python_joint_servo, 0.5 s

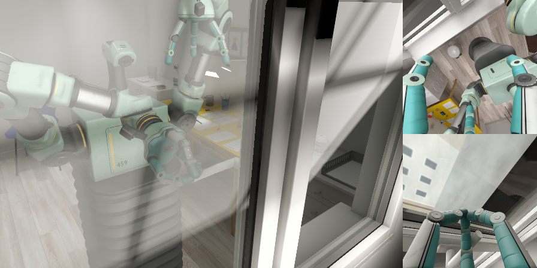R joints 139 23 -114 127 -158 96 82, 548 -75 1387, 96 -1 -27, -27 -2 -96, 0, tips 0 -13 144, 2 0 139, -6 -6 139. L joints 166 17 -115 69 -97 164 -111, 287 118 1557, 0 0 -100, 0 -100 0, 142, tips 0 82 147, 71 -41 147, -71 -41 147. Torso joints 469. Camera 943 -344 1678, -74 54 -39, 59 81 1
right.servo_j([2.432, 0.394, -1.984, 2.209, -2.753, 1.674, 1.437])
right.gripper.move(0.000)
right.move_thumb(0.000, -0.013, 0.144)
right.move_index(0.002, 0.000, 0.139)
right.move_middle(-0.006, -0.006, 0.139)
left.servo_j([2.900, 0.294, -2.013, 1.209, -1.685, 2.858, -1.935])
left.gripper.move(0.142)
left.move_thumb(0.000, 0.082, 0.147)
left.move_index(0.071, -0.041, 0.147)
left.move_middle(-0.071, -0.041, 0.147)
torso.move(0.469)

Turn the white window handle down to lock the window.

right.servo_j([2.291, 0.346, -2.000, 2.252, -2.864, 1.769, 1.862])
right.gripper.move(0.024)
right.move_thumb(0.000, -0.018, 0.147)
right.move_index(0.015, 0.008, 0.147)
right.move_middle(-0.021, 0.014, 0.149)
left.servo_j([2.900, 0.289, -2.039, 1.193, -1.691, 2.866, -1.969])
torso.move(0.467)
